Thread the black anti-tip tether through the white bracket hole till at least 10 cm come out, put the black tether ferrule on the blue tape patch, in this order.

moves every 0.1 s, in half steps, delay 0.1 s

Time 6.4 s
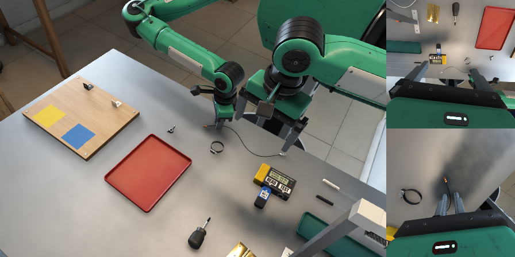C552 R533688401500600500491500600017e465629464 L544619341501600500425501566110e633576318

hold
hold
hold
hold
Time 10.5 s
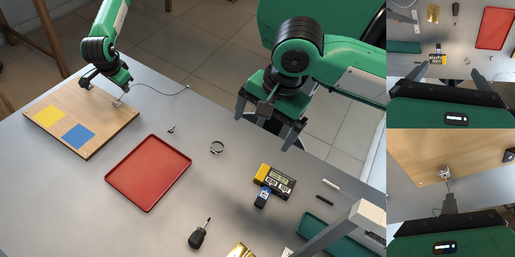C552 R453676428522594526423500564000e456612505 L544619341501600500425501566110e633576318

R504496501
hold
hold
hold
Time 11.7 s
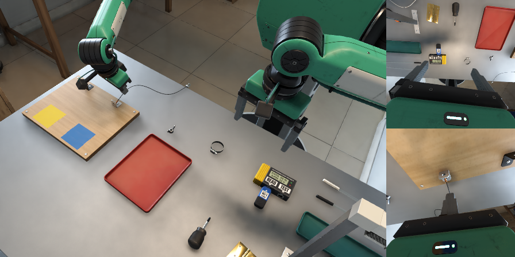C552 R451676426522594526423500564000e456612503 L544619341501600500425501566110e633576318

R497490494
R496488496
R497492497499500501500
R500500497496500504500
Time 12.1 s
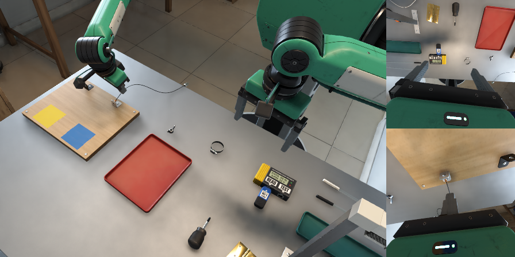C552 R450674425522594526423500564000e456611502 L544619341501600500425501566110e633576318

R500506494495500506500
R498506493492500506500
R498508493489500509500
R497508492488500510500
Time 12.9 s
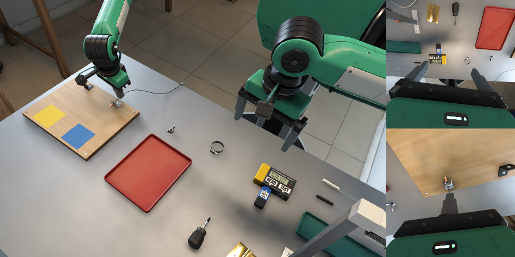C552 R448678421510599512423500564000e456612506 L544619341501600500425501566110e633576318

R494504489485500513500
R493502487485500513500
R497500492489500509500
R500498497
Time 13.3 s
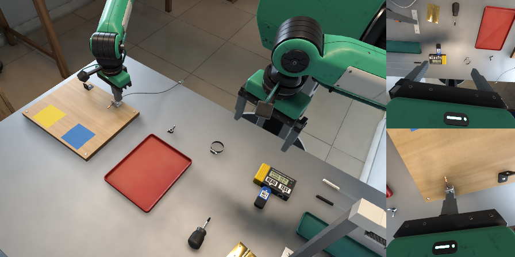C552 R446679419501600501423500564000e457612510 L544619341501600500425501566110e633576318

hold
hold
hold
L495508523501500501460
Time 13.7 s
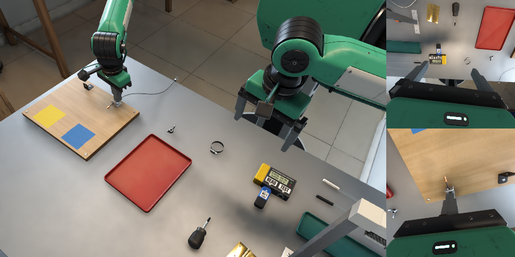C552 R446679419500600500423500564000e457612511 L544619341501600500425501566110e633576318

L486518547503498503460
L478528570503498506460
L473534584504498507460
L470536590506496505470
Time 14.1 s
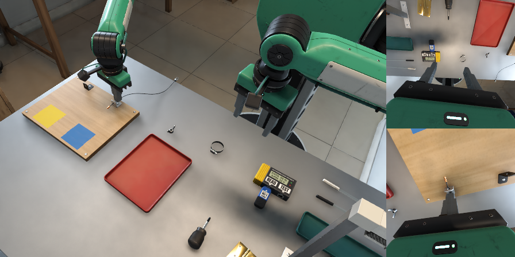C552 R446679419500600500423500564000e457612511 L540624352498600501424498565058e629577318

L467538593507496507500
L469538591506498508500e447516513
L470538593506498508500e443514517
L470536593504498507500e441514519
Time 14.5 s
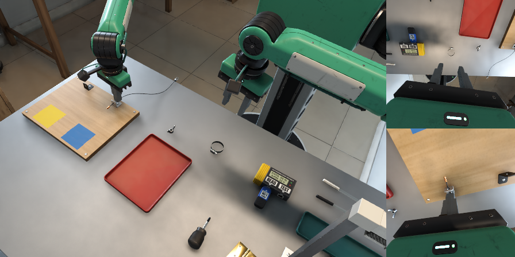C552 R446679419500600500423500564000e457612511 L533632371493600505423491563038e618581320

L470536593507496507500
L470536593507496507500
L471538589506498508500
L470538590506498508500
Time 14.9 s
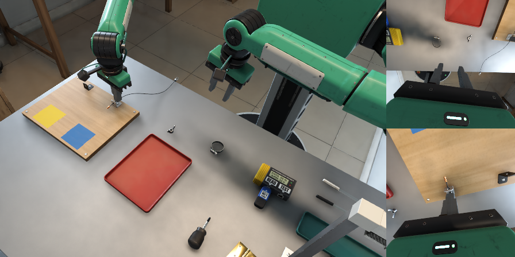C552 R446679419500600500423500564000e457613511 L526641392488599509422485561038e605584325

L470536590504498507500
L470536590504498507500
L469536591506496508500
L469536591506496508500
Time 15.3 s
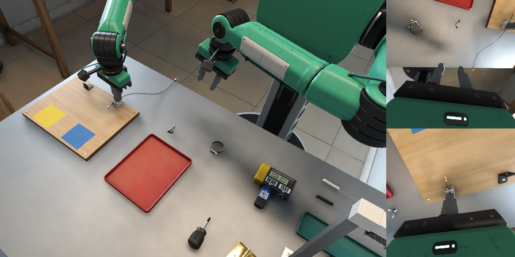C552 R446679419500600500423500564000e457613511 L519649411483598512422479559038e590589333

L470536590506498508500
L470536590506498508500
L469536591506496508500
L470536590504496507500
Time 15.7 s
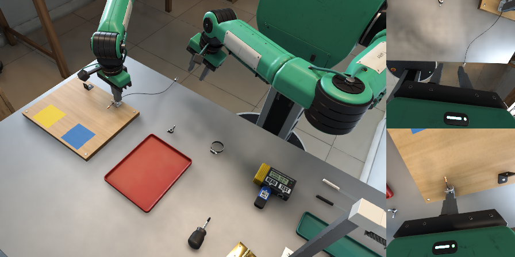C552 R446679419500600500423500564000e457613511 L512657431478596516422473556038e577595344

L469540589504498507500
L467550582506498508500
L469560567504498507500
L475562547
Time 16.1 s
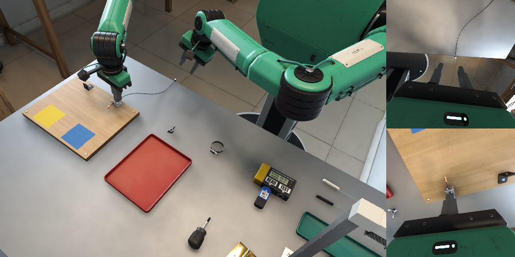C552 R446679419500600500423500564000e457613510 L504668449473594519422467554038e566602358

L480560530
L485550516
L490536510
L496520504
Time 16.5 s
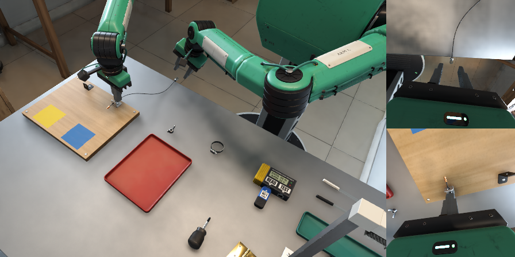C552 R446679419500600500423500564000e457613510 L500680456472594519422466553038e562610366

hold
hold
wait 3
L506496500
hold
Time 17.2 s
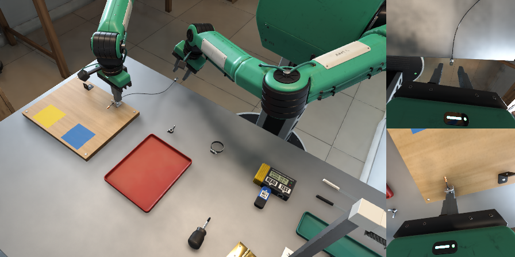C552 R446679419500600500423500564000e457613510 L499682456472594519423466553038e561612367

hold
hold
L499508504500500500486
L496520507
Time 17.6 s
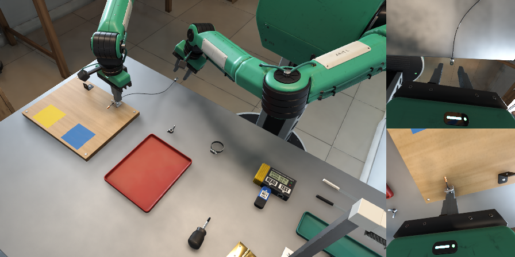C552 R446679419500600500423500564000e457613510 L500681456472594519422466553034e561612367

L495526509
L495524509
L496520507
L496516504
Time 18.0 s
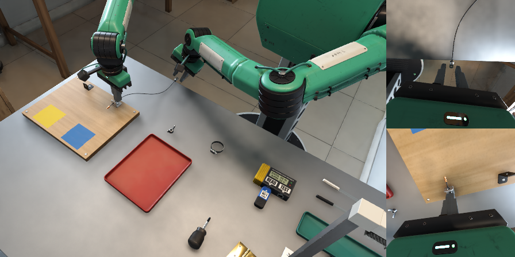C552 R446679419500600500423500564000e457613510 L498687458472594519422466553024e560615369

L496512502
L497506497
L500502497
hold
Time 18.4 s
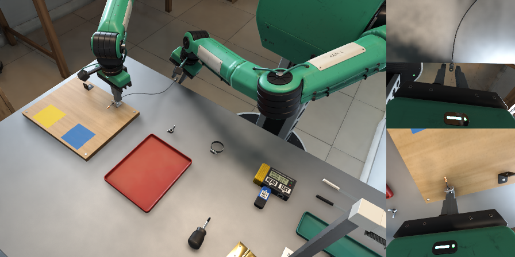C552 R446679419500600500423500564000e457613510 L497690458472594519422466553024e560616371

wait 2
L501498501499498501497
hold
L503498500501500501497
hold
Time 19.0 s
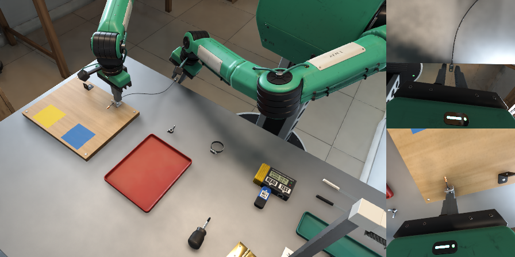C552 R446679419500600500423500564000e457613510 L497690458472594519422466553021e560616371

L503498500500500500497
hold
L503498500500500500497
hold
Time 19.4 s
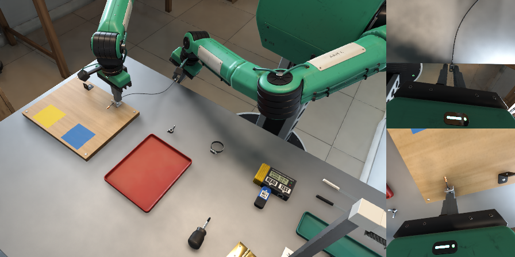C552 R446679419500600500423500564000e457613510 L497690458472594519422466553015e560616371

L503498500500500500497
hold
L501498501500500500497
hold
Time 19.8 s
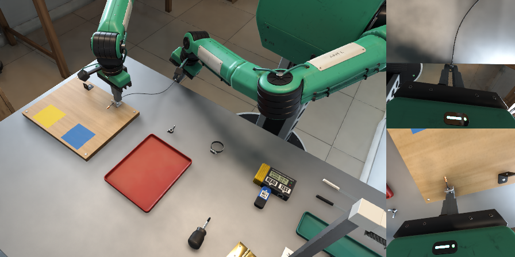C552 R446679419500600500423500564000e457613510 L497690458472594519422466553010e560616371

hold
hold
L504476501
L506458497
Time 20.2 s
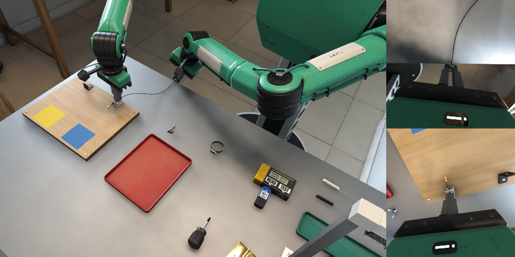C552 R446679419500600500423500564000e457613510 L497690458472594519422466553009e560616371

L511462477497500497500
L514480456494500492500
L514492444493500490500
L514500442493500490500
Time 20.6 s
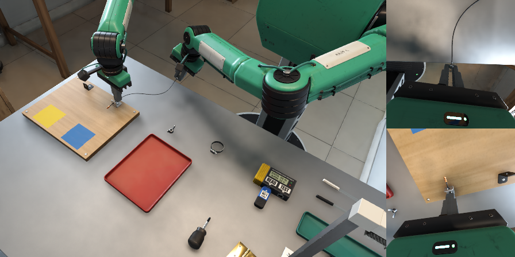C552 R446679419500600500423500564000e457613510 L498683452475595517421470554009e561612367

L514504442493500490500
L515506443494500489500
L513512454496500493500
L508516469
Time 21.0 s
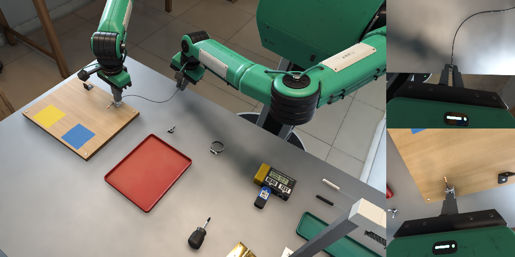C552 R446679419500600500423500564000e457613510 L501684439482598512419478555009e564610361

L505510486
hold
hold
hold
L501498499500500500516
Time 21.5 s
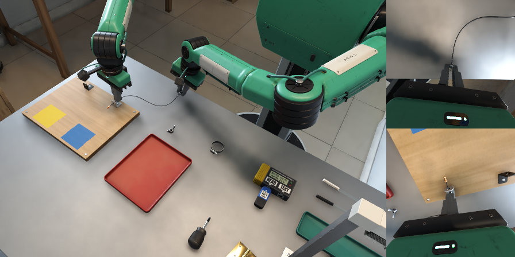C552 R446679419500600500423500564000e457613511 L501687436483598512419479555009e566610359

hold
hold
hold
hold
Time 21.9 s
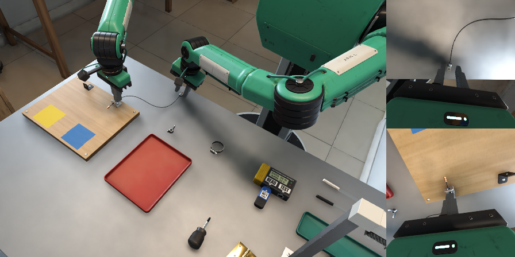C552 R446679419500600500423500564000e457613510 L501687436483598512419479555025e566610358

hold
L508472497
L517446491
L528426479
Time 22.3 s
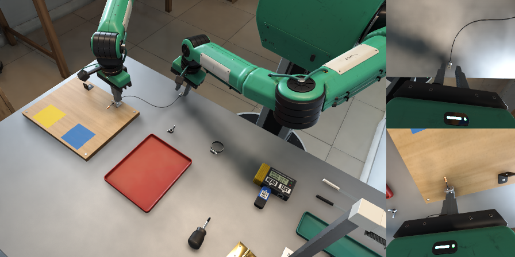C552 R446679419500600500423500564000e457613510 L502683436483598512419479555025e566609358

L540418466499502499500
L551422449497502494500
L559434437494502492500
L563442430494502492500
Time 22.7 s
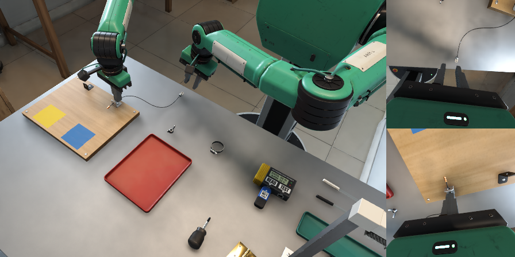C552 R446679419500600500423500564000e457613510 L511667427485598510419482556025e572599349

L564446429494502492500
L567448426494502489500e559454452
L566450427494502489500e562458454
L563450427494502492500
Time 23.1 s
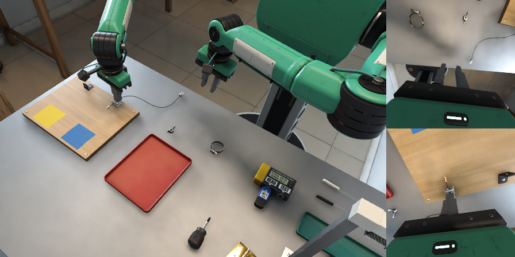C552 R446679419500600500423500564000e457613511 L524655411491599506419489558025e585590338

L563450427494502492500
L563452430494502492500
L559454435494500492500
L548464446496500493500
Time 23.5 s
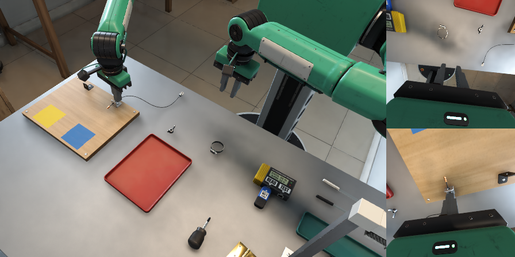C552 R446679419500600500423500564000e457613511 L537645396496600502419496559025e600582328

L537472461497502494500
L521484478
hold
hold
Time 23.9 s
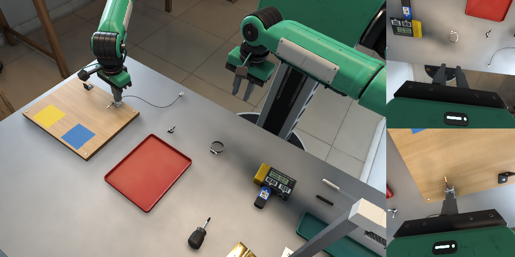C552 R446679419500600500423500564000e457613511 L542640389499600500420499559025e609579324

hold
hold
R503496500500500500540
R503498500500500500540
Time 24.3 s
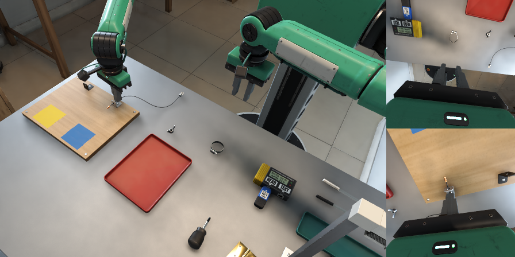C552 R446679419500600500423500564000e457613511 L542640389500600500420499559025e609579324

R501498499500500500540
R503498500500500500521
hold
hold
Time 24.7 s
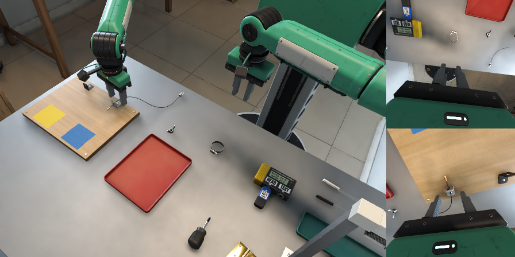C552 R446679419500600500423500564050e457613510 L542640389500600500420499559025e609579324

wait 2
R494500489500496500500
R485504478500492500500
R481508471499490501500
R484508471499490501500
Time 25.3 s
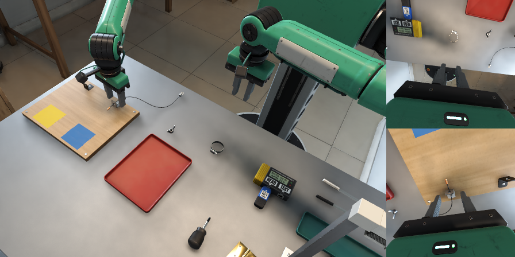C552 R445680416501600500421501562050e457613508 L542640389500600500420499559025e609579324

R485506475501492501500e498498465 L504498501
R488502481501494501500 L504498501
R494498489
R500498497
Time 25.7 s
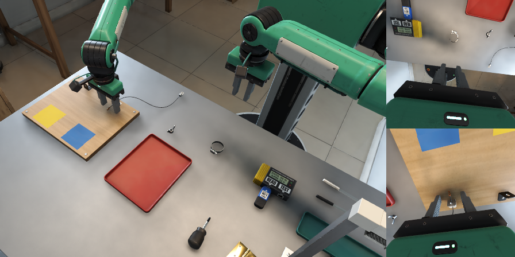C552 R441682411500600500418500557050e456613502 L542640389500600500420499559025e609579324

hold
hold
R503498500500500500460
R503498500500500500460
R503498500500500500460
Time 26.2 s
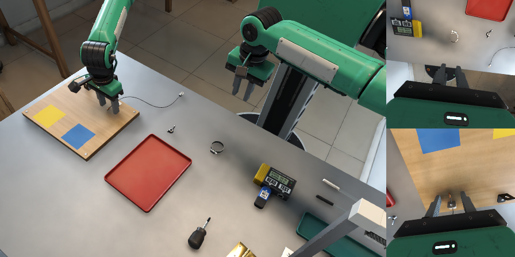C552 R440682411500600500418500557046e456613501 L542640389500600500420499559025e609579324

R503498500500500500475
hold
hold
hold
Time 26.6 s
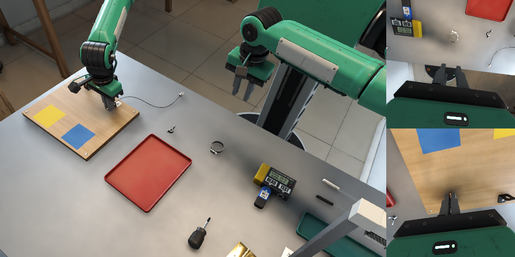C552 R440682410500600500418500557003e456613501 L542640389500600500420499559025e609579324

hold
R491494483499496501500
R478492465499490501500
R469492451500488500500
R466494449500488500500
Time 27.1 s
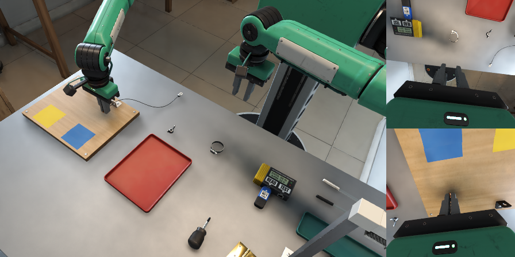C552 R437681406500600500415500553003e456614498 L543640389500600500420499559025e609579324

R466496449500488500500
R465496450499486501500
R463498449500486503500
R463500449500488503500
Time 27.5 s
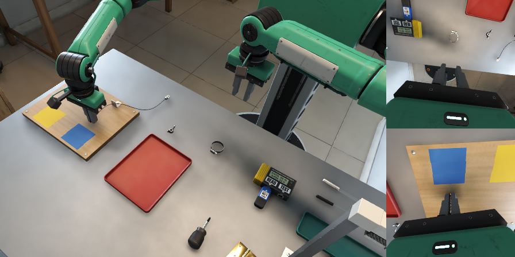C552 R429681395501600500410501544003e457614484 L542640389500600500420499559025e609579324

R463502449499488501500
R467504453499488501500
R473506461499488501500
R481506471499492501500
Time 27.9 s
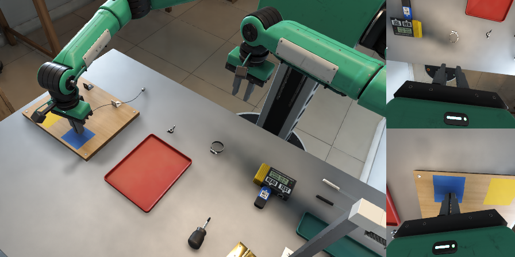C552 R421682384501600500407501536003e460615470 L542640389500600500420499559025e609579324

R491504486500496503500
R501500496
hold
hold
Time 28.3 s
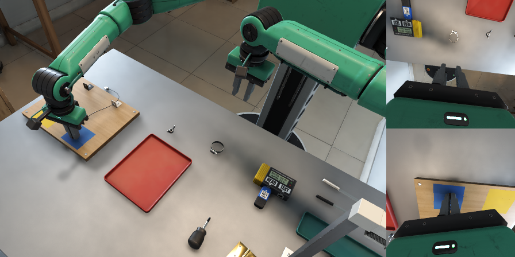C552 R418683381500600500406500533003e462616463 L543640389500600500420499559025e609579324

hold
hold
hold
R503498503500500500522
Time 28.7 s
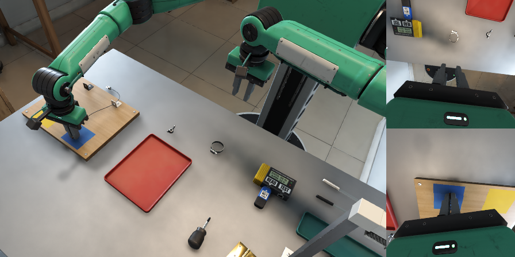C552 R418683381500600500406500533003e462616463 L543640389500600500420499559025e609579324

hold
hold
R503496500
hold
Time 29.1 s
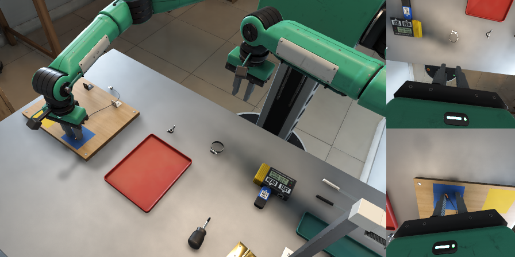C552 R418683381500600500406500533025e462616463 L543640389500600500420499559025e609579324

hold
hold
hold
hold
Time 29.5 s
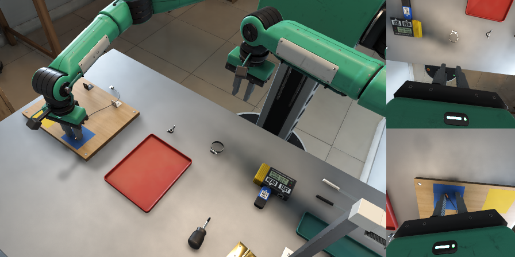C552 R418683381500600500406500533025e462616463 L543640389500600500420499559025e609579324

R503470500
R504442504
R507416510
R513402518
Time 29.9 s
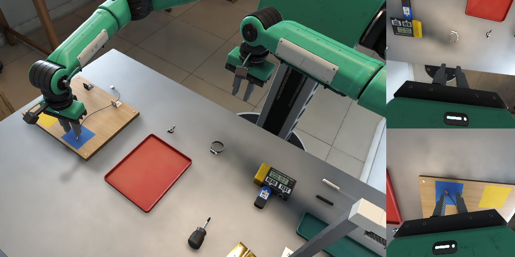C552 R419676382500600500406500533025e461613464 L542640389500600500420499559025e609579324

R519402523
R521410528
R518426525
R515444519
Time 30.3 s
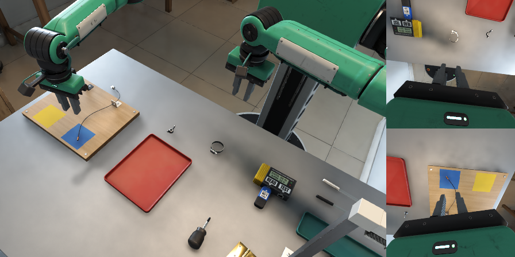C552 R422656387499600500406500533025e458604472 L543640389500600500420499559025e609579324

R512470511
R506488505
hold
hold
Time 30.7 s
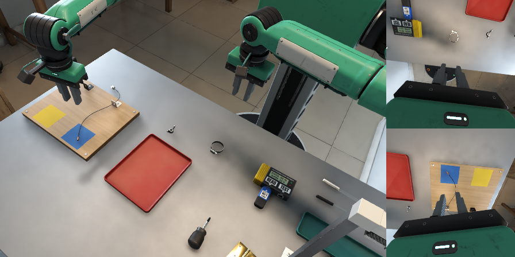C552 R423651389500600500406500533025e457601476 L542640389500600500420499559025e609579324

R503498500
hold
hold
hold
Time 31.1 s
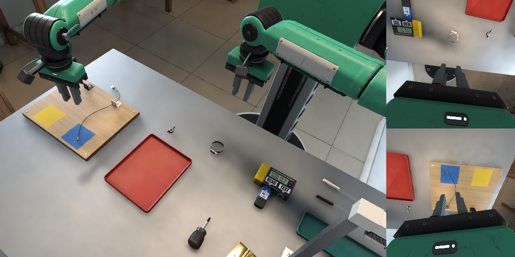C552 R423651389500600500406500533025e457601476 L542640389500600500420499559025e609579324

hold
hold
hold
hold
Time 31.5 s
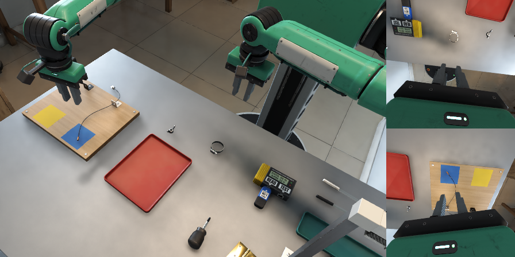C552 R423651389500600500406500533025e457601476 L542640389500600500420499559025e609579324

done
